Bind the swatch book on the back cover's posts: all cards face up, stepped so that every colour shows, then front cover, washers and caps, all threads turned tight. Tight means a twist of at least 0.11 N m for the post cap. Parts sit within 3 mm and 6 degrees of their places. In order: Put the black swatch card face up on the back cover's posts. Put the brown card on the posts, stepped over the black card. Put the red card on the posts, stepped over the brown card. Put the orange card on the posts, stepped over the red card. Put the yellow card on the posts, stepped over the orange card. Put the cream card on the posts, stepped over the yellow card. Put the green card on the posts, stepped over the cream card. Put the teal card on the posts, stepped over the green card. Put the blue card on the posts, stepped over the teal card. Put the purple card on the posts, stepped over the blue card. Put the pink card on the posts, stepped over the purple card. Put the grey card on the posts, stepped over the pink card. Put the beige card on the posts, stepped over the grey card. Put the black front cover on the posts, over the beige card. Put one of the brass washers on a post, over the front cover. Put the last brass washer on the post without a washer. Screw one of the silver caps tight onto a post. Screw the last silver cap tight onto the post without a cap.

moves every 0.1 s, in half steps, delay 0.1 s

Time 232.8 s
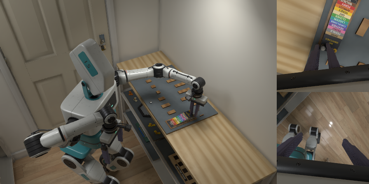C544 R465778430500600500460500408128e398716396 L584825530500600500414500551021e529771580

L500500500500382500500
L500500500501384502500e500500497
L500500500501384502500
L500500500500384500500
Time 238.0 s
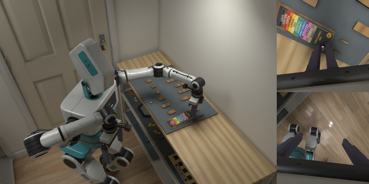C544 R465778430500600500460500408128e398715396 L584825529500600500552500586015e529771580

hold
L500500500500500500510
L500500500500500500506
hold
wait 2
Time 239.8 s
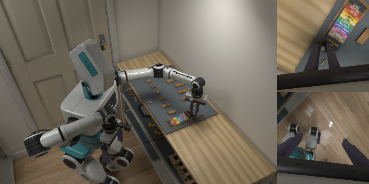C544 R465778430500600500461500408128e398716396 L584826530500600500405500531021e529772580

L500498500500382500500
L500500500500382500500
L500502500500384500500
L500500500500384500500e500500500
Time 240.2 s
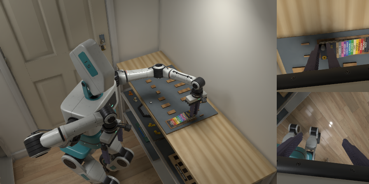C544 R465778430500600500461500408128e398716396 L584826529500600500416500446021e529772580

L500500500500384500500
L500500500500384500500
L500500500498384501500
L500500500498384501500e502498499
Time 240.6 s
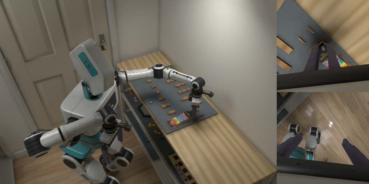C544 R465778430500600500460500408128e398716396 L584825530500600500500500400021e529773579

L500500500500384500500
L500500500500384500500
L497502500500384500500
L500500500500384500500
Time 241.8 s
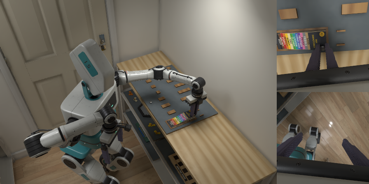C544 R465778430500600500460500408128e398716396 L584825530500600500588500548015e530775578

hold
L500500500500508500500
L500502500500550500500
L500502500500594500500e498490507
L500502500500612500500
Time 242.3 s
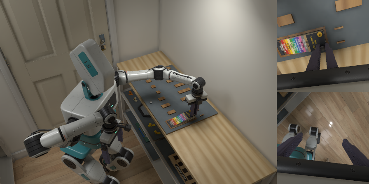C544 R465778430500600500460500408128e398716396 L584825530500600500597500524015e530775578

L500502500500614500500
L500500500500616500500
L500502500500616500500
L500502500500616500500e500494503
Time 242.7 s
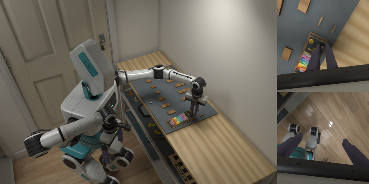C544 R465778430500600500460500408128e398716396 L584825530500600500580500441015e529774579

L500500500500618500500
L500502500500618500500
L500502500500616500500
L500500500500616500500
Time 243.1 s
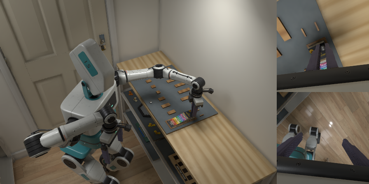C544 R465778430500600500460500408128e398715396 L584825530500600500494500400015e529773579

L500500500500616500500e501490502
L500500500500616500500
L500502500500616500500
L500502500500616500500
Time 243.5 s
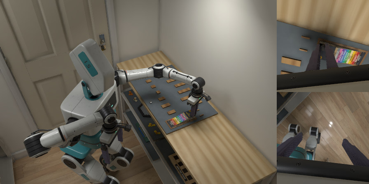C544 R465778430500600500460500408128e398716396 L584825529500600500426500433015e529772580

L500502500500616500500
Re500500500 L500502500500616500500e500492500
L500500500500618500500
L500500500500618500500
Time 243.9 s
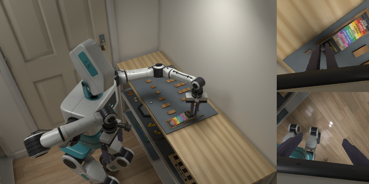C544 R465778430500600500460500408128e398716396 L584826529500600500401500515015e529772580

L500502500500616500500
L500500500500616500500
L500500500500616500500e501494502
L500502500500616500500
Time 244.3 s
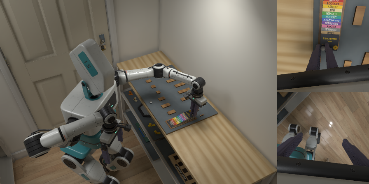C544 R465778430500600500460500408128e398716396 L584826529500600500450500586015e529771580

L500502500500616500500
L500500500500616500500
L500500500500608500500
L500500500500568500500e500494503
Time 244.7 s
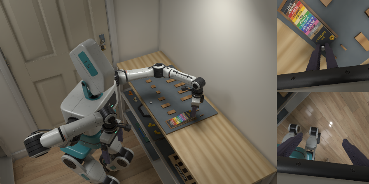C544 R465778430500600500460500408128e398715396 L584826530500600500534500594015e529771580

L500500500500524500500
hold
hold
L500500500500500500510
L500500500500500500506
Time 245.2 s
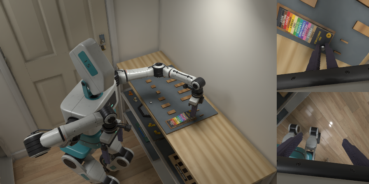C544 R465778430500600500460500408128e398715396 L584826530500600500552500585015e529770580

hold
hold
hold
hold
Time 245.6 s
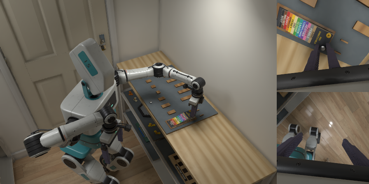C544 R465778430500600500460500408128e398715396 L584826530500600500552500585021e529770580

L500500500500492500500
L500500500500450500500
L500500500500408500500
L500502500500388500500
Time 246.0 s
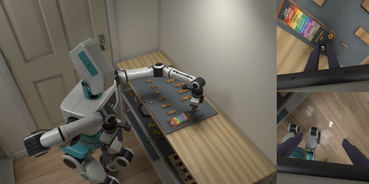C544 R465778430500600500460500408128e398715396 L584826529500600500528500596021e529770580

L500502500500384500500e501500502
L500500500500384500500
L500498500502384499500
L500500500500384500500
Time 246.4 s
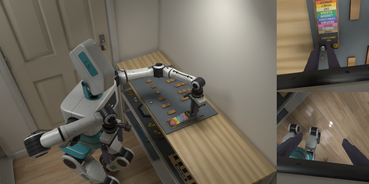C544 R465778430500600500460500408128e398716396 L584826530500600500444500583021e529771580

L502500499500382500500e500498500
L500500500500382500500
L500500500500384500500
L500500500500384500500
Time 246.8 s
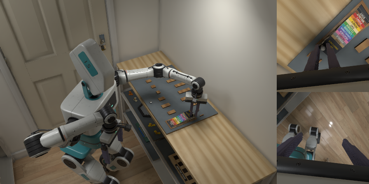C544 R465778430500600500460500408128e398715396 L584826529500600500400500509021e529771580

L500500500500384500500e502498499
L500500500500384500500
L500500500500384500500
L500500500498384501500
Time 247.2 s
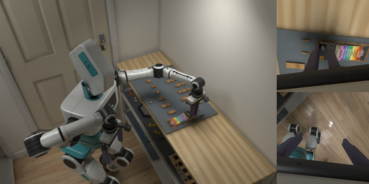C544 R465778430500600500460500408128e398716396 L584826529501600500430500429021e529772580

L500500500498384501500
L498500501501384502500e498496501
L500500500501384502500
L500500500500382500500
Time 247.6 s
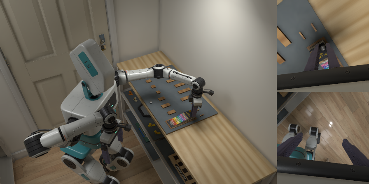C544 R465778430500600500461500408128e398716396 L584826529500600500511500401021e529773579

L500502500500384500500
L500500500500384500500
L500498500500384500500
L500500500500384500500e498498504
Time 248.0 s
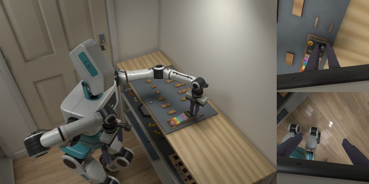C544 R465778430500600500460500408128e398716396 L584826530500600500584500446021e529774579

L500502500500384500500
L500500500500384500500
L500500500500392500479
L500500500500432500500
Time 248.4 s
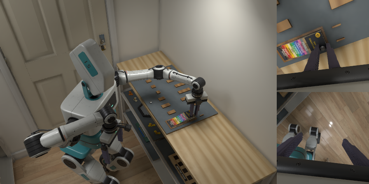C544 R465778430500600500460500408128e398716396 L584826530500600500596500530021e529774579

hold
hold
L500500500502500499500
hold
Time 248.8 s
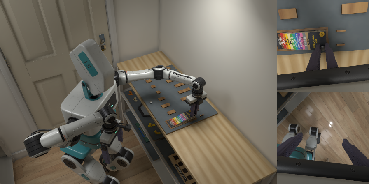C544 R465778430500600500460500408128e398716396 L584826530500600500588500548015e529775579

L500500500500508500500
L500500500500550500500
L500500500500594500500
L500500500500612500500e501490502
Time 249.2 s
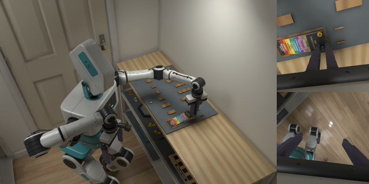C544 R465778430500600500460500408128e398716396 L584826530500600500597500524015e529775579

L500500500500614500500
L500500500500616500500
L500500500500618500500
L500500500500616500500
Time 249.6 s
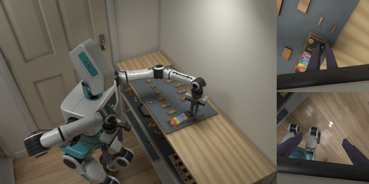C544 R465778430500600500460500408128e398716396 L584826530500600500573500432015e529774579

L500500500500616500500e501490502
L500500500500616500500
L500500500500616500500
L500500500500616500500
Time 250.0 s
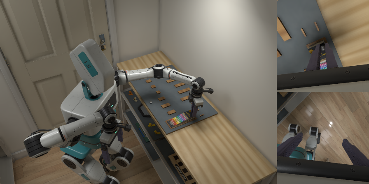C544 R465778430500600500460500408128e398716396 L584826530500600500505500400015e529773580

L500500500500616500500
L500500500500618500500e500492503
L500500500500618500500
L500500500500616500500
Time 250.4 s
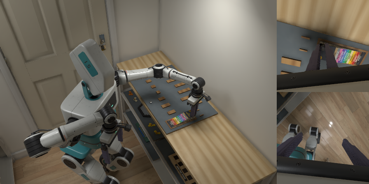C544 R465778430500600500460500408128e398716396 L584826529500600500425500434015e529772580

L500500500500616500500
L500500500500616500500
L500500500500616500500e501490502
L500500500500616500500
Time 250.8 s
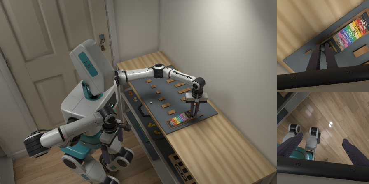C544 R465778430500600500460500408128e398716396 L584826529500600500401500515015e529772580

L500500500500616500500
L500500500500616500500
L500500500500616500500
L500500500500618500500
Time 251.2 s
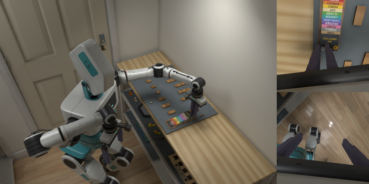C544 R465778430500600500460500408128e398716396 L584826530500600500449500586015e529771580

L500500500500618500500e500494503
L500500500500616500500
L500500500500608500500
L500500500500568500500
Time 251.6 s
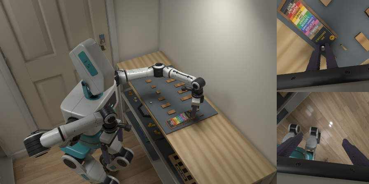C544 R465778430500600500460500408128e398715396 L584826530500600500534500594015e529771580

hold
hold
hold
L500500500500500500510
L500500500500500500506
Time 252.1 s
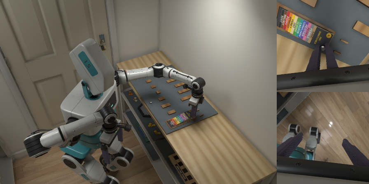C544 R465778430500600500460500408128e398715396 L584826530500600500552500585015e529771580

hold
hold
L500500500500474500500
L500500500500430500500e501498502
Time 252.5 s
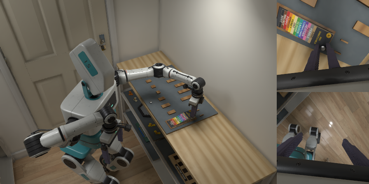C544 R465778430500600500460500408128e398715396 L584826530500600500550500587021e529771580

L500500500500398500500
L500500500500388500500
L500500500500388500500e501500502
L500500500500388500500
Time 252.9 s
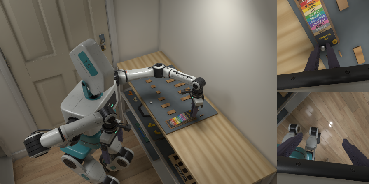C544 R465778430500600500460500408128e398715396 L584826529500600500477500597021e529771580

L500498500500388500500
L500500500500388500500
L500500500500386500500e501498502
L500500500500386500500
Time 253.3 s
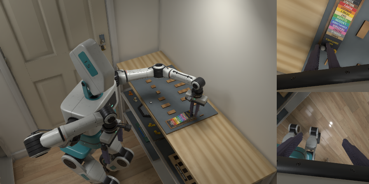C544 R465778430500600500460500408128e398716396 L584826530500600500411500546021e529772580

L500500500500388500500
L500502500501388502500
L500500500501388502500
L499500498500388500500e502498499
